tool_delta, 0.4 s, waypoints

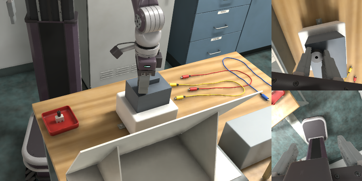R -411 485 900, 0 100 1, -100 0 -8, 94. L 61 598 739, 0 100 0, -7 0 100, 27. Camera 777, 4 64 77, 100 -7 0

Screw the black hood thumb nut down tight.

R501500500500500500500 L498498499499500613474
